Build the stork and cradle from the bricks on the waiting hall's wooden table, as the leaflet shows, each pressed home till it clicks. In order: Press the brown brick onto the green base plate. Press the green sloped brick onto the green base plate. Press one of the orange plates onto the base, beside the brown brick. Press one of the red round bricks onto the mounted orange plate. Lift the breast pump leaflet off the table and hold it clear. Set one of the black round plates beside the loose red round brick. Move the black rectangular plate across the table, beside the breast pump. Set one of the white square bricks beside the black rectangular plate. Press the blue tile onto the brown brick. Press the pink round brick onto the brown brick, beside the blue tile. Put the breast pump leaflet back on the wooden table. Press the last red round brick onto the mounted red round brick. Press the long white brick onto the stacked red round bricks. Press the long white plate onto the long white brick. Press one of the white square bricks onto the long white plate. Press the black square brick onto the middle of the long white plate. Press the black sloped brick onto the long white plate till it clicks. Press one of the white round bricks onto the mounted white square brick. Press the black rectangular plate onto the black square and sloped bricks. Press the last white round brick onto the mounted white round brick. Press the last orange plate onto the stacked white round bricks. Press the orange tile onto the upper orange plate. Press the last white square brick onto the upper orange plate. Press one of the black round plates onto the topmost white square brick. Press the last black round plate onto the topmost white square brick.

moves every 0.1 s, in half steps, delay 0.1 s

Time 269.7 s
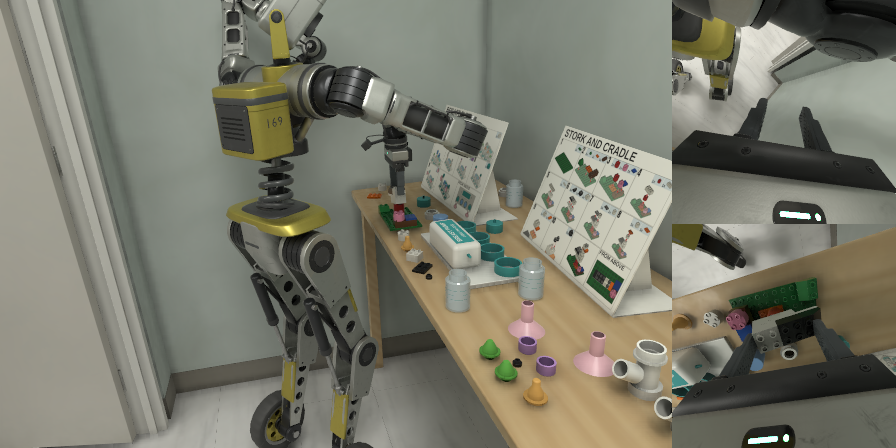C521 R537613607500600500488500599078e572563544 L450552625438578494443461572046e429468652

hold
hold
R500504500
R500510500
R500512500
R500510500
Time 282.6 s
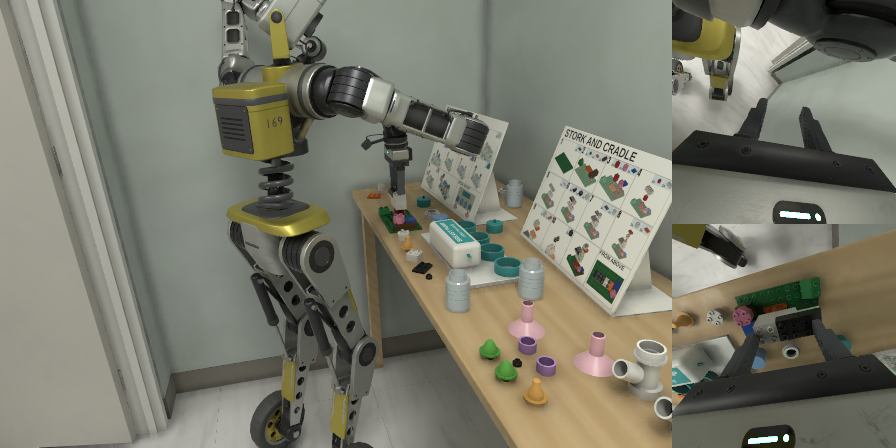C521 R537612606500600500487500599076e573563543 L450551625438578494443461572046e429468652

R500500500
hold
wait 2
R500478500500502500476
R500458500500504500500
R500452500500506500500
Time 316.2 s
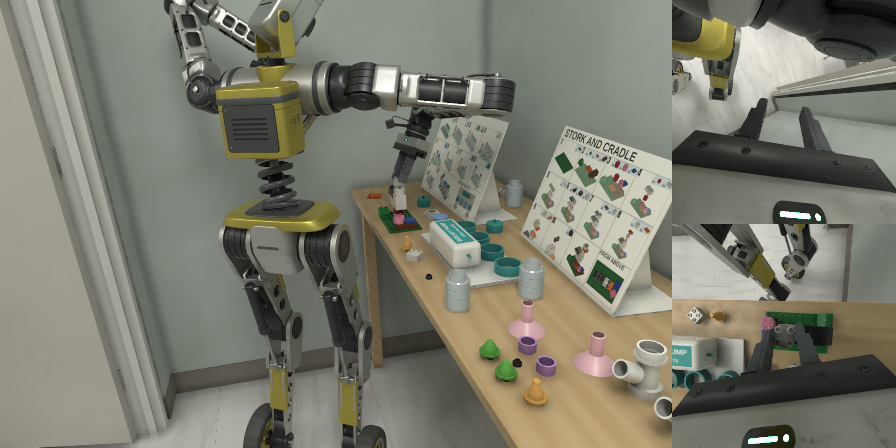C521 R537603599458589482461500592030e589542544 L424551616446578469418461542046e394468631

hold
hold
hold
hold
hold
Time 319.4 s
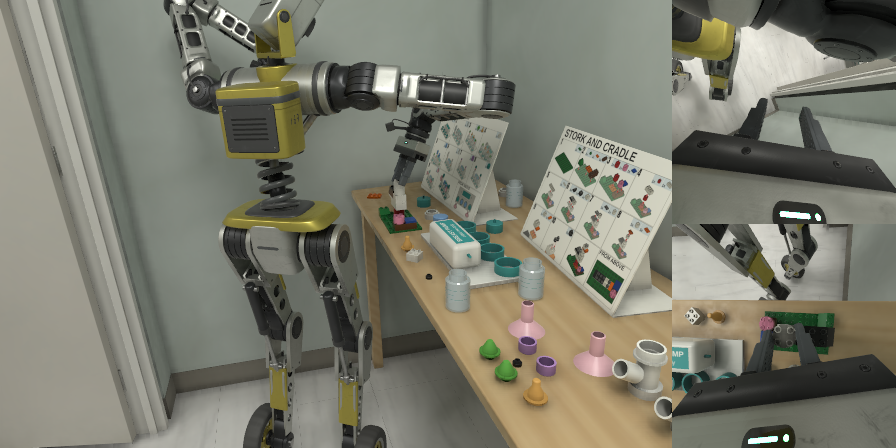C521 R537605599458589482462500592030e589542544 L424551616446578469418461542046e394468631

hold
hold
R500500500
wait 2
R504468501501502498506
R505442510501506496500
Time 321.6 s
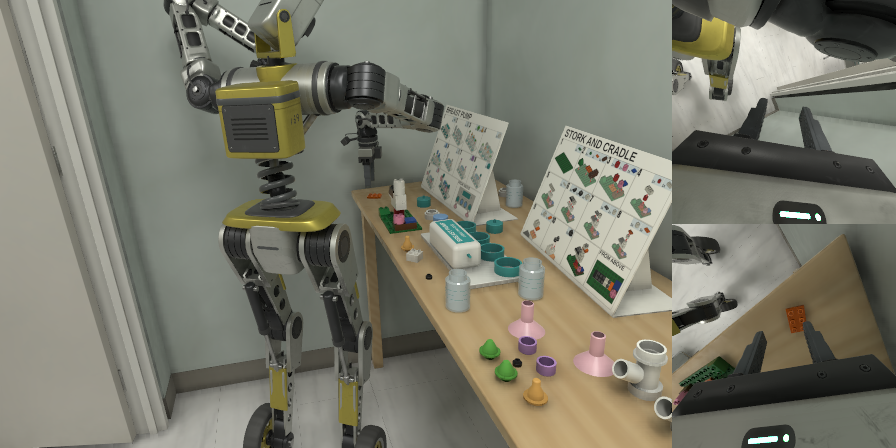C521 R520623666499600499525501597052e559559606 L424552616446578469418461542046e394468631

hold
R500502500
R500500500
hold
hold
R500514500
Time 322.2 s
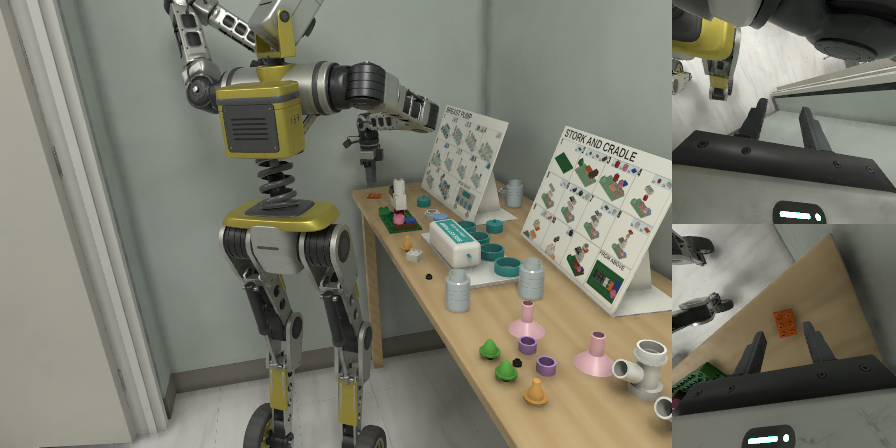C521 R521626669500600500526500597052e557560608 L424551616446578469418461542046e394468631

R499530502
R499536502
R499534502
R500530500
R500526500
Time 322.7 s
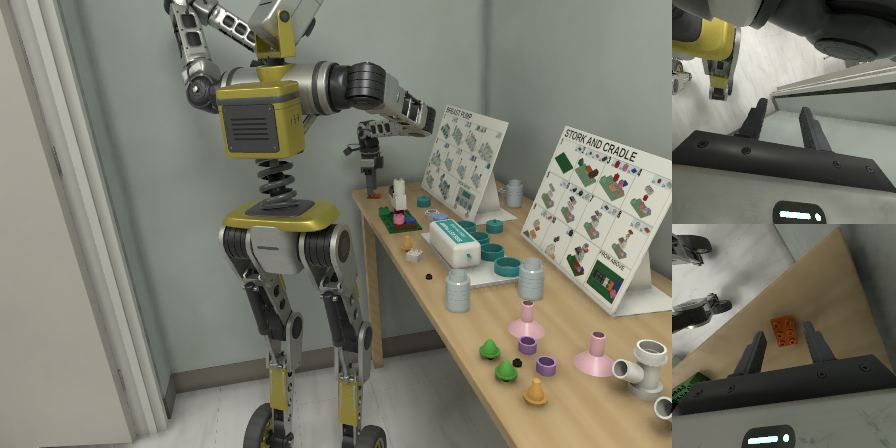C521 R521633670500600500526500597052e555562608 L424551616447578469418461542046e394468631

R500516500
R500510500
hold
R500502500
hold
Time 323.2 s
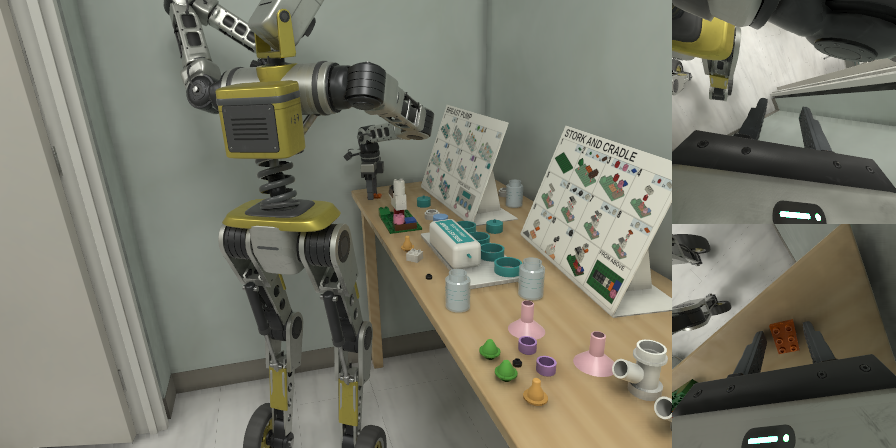C521 R521637670500600500526500597052e553564608 L424551616447578469418461542046e394468631

hold
R500500500500500500460
R500500500500500500460
R500500500500500500460
R500500500500500500490
R500500500500500500490
R500500500500500500490
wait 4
R500470500
R500442500
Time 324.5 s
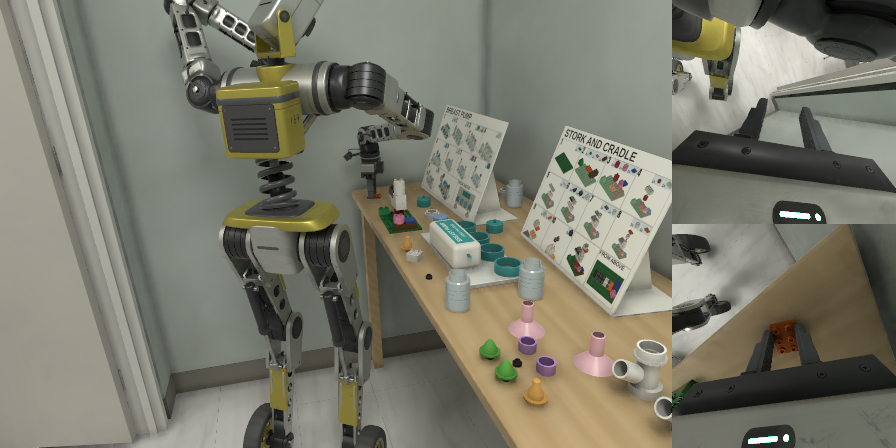C521 R521637670500600500526500597031e553564608 L424551616446578469418461542046e394468631

R500430500500504500500
R500434500498508499500
R499444502500508500500
R500454500500506500500
R501466498
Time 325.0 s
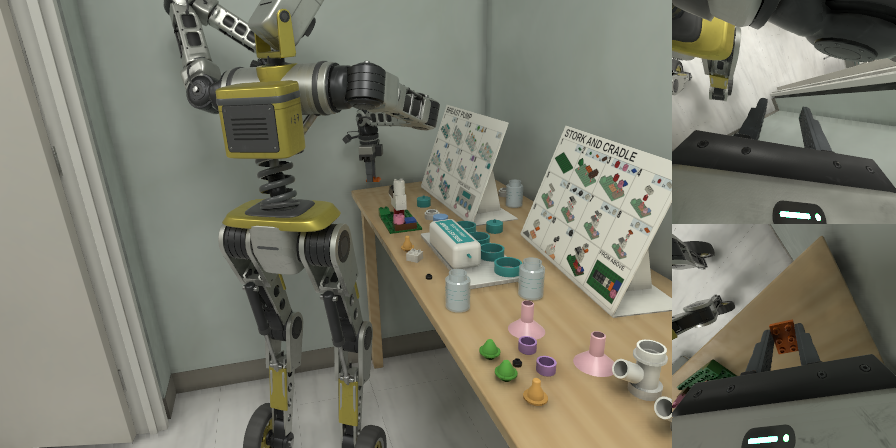C521 R521620670500600500530500595031e558557608 L424552616447578468418461542046e394468631

R500474500500502500500
hold
R500496500
hold
hold
B500500497
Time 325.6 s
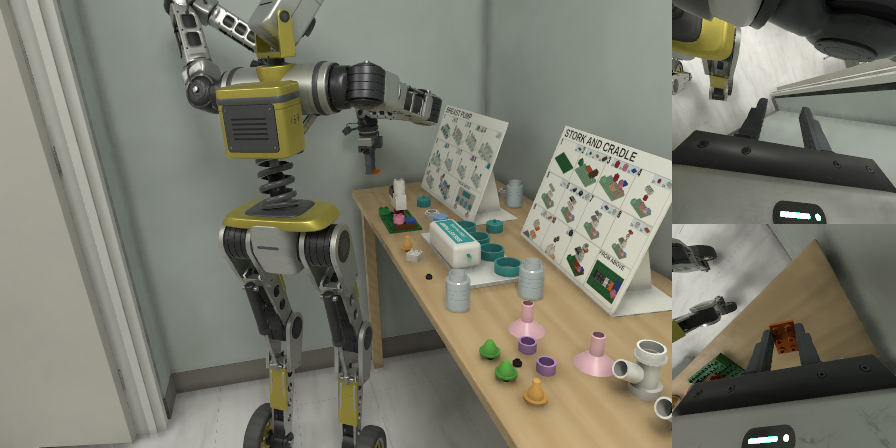C521 R521615670500600500532500595031e559555608 L424551616446578469418461542046e394468631

B500500488
B500500475
B500500463
R503500499500502500500 L502500501 B500500452
B500500442
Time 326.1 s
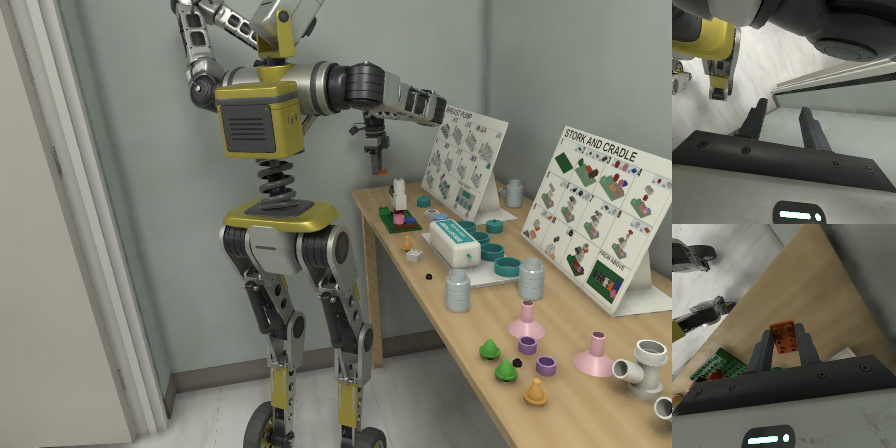C521 R528615665500600500538500592031e562555601 L428552618445578472421461547046e399468635

B500500434
B500500429
B500500425
B500500424
B500500426
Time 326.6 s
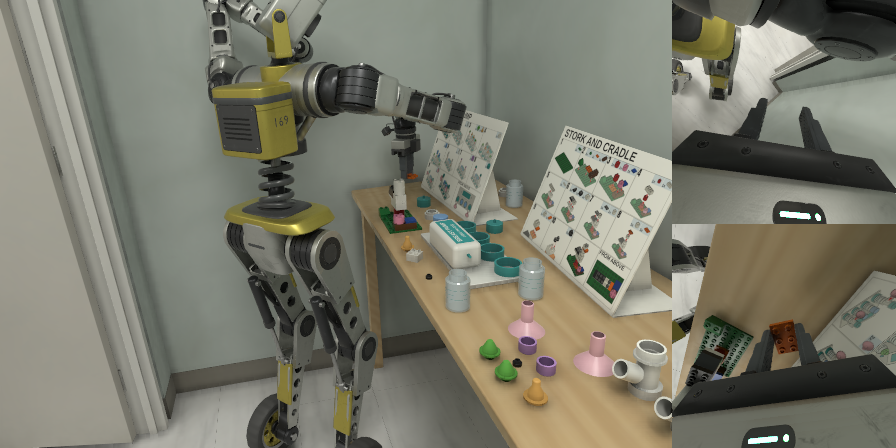C521 R552615645500600500561500580031e569555574 L443552624439578487435461566046e419468648

B500500430
L500500500 B500500435
B500500443
B500500453
B500500464
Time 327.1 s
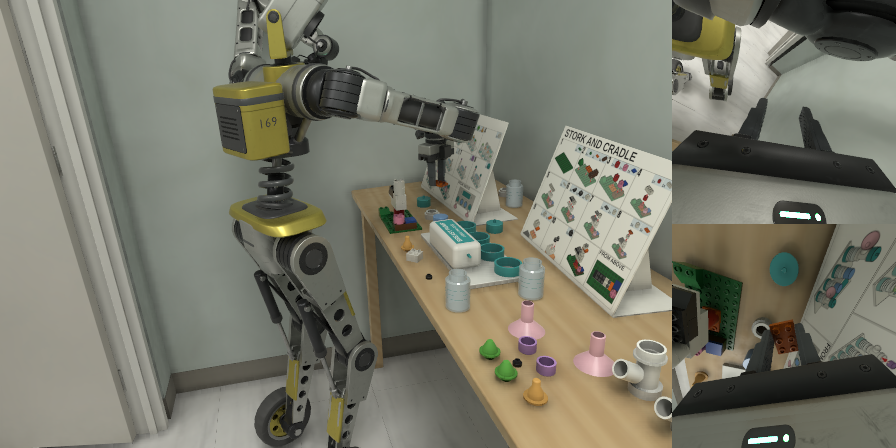C521 R570615618500600500579500561031e568555546 L460551626438578503454461580046e443468655

B500500476
R499500502 B500500489
L497500501
hold
hold
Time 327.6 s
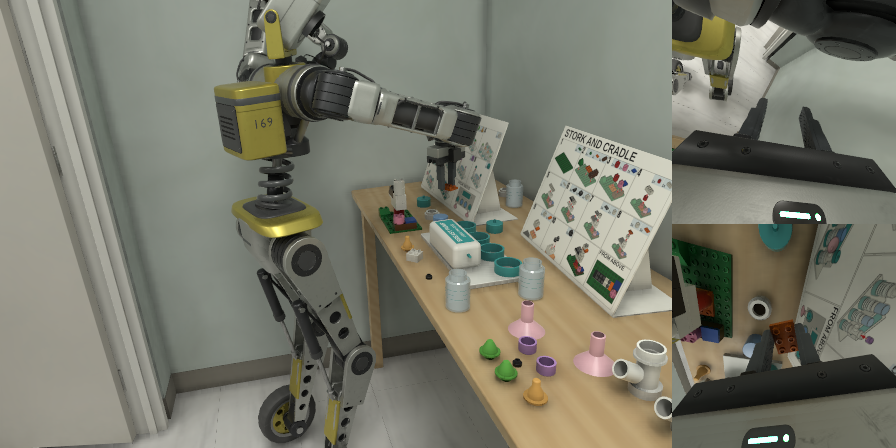C521 R574615610500600500583500555031e567555538 L465551626438578508461461583046e450468657

R500500500
hold
hold
R475488493500508500500
R448474484500518500500
R429462479500526500500
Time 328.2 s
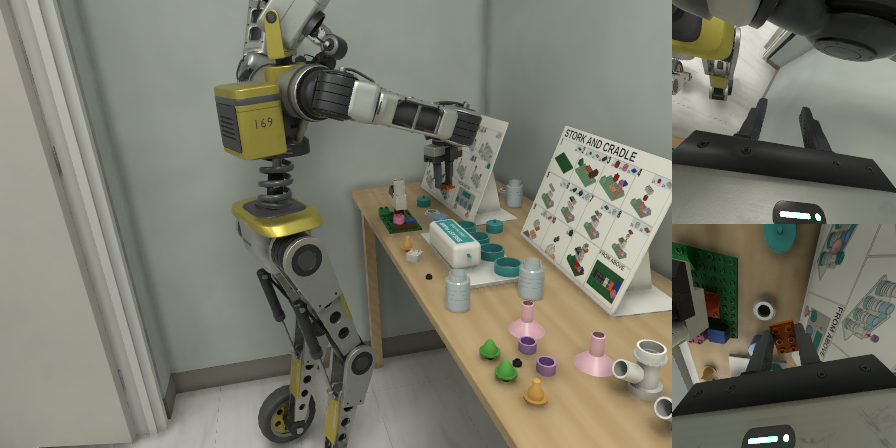C521 R570613609500600500586499552031e567555537 L465551626438578508461461583046e450468657

R417456476499530502500
R411456475499532502500
R416460475499530502500
R427466479499526502500
R438474483497522501500
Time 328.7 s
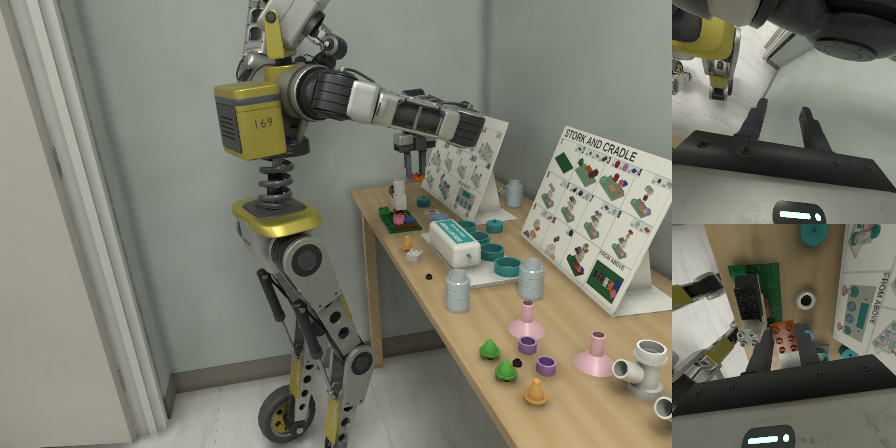C521 R548602602500600501596499527031e568555533 L465551626438578508461461583046e450468657

R450486487498516499500e499498508
R460496488500512500500e502490505
R475508493499510502500e504492501
R491516497499508502500
R498512499
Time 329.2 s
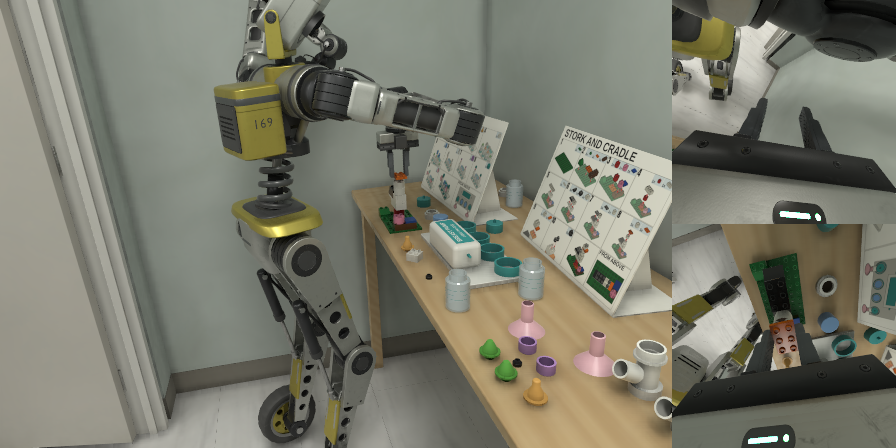C521 R537600599500600500599500514031e568554534 L465552626438578508461461583046e450468657

R500506500500502500500
hold
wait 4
R500502500
R500504500
R500506500
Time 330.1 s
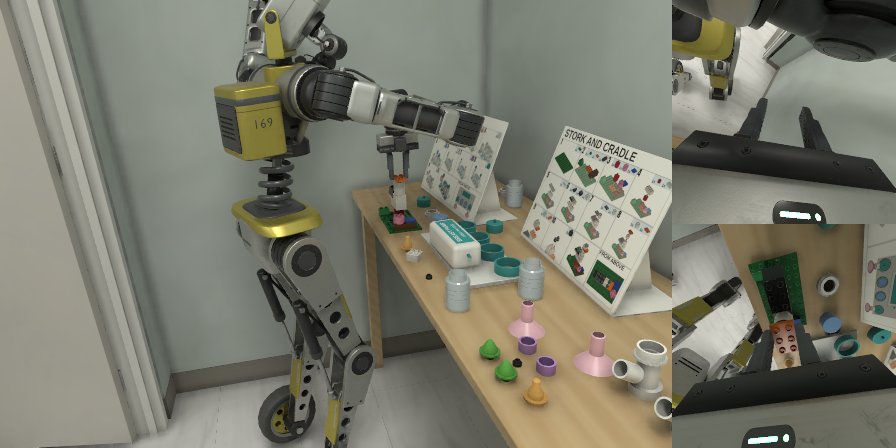C521 R537602599500600500599500512031e568555534 L465551626438578508461461583046e450468657

R500506500
R500508500
R499510497
R499514497
R499518497
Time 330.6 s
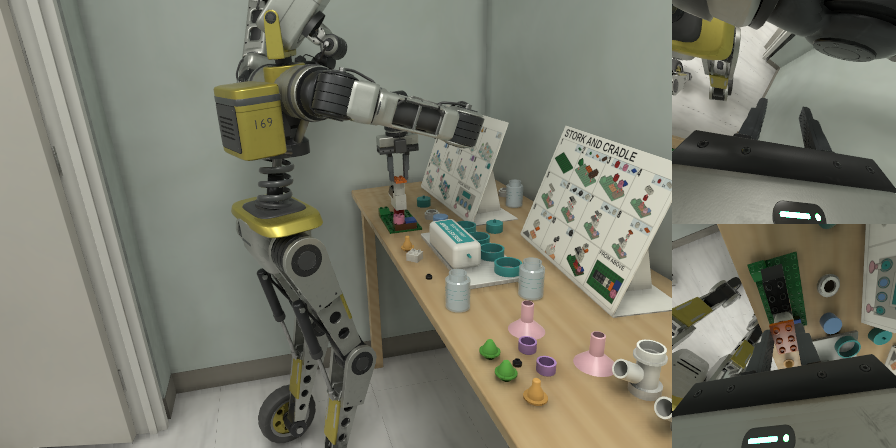C521 R537603599500600500599500512031e567555534 L464551626438578508461461583046e450468657

R499516496
R499516496
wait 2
R501508498
R500502500
hold
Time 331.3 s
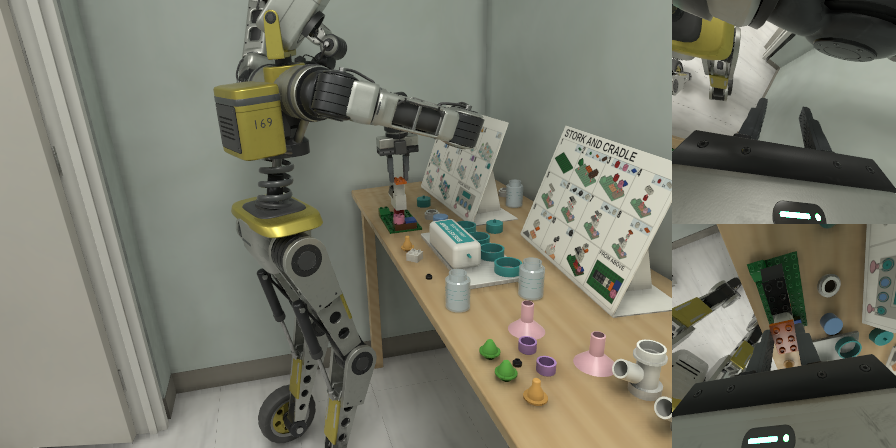C521 R537603599500600501599500512031e567556534 L464552626438578508461461583046e450468657

hold
R501500498500500500500
hold
hold
R500500500500500500515
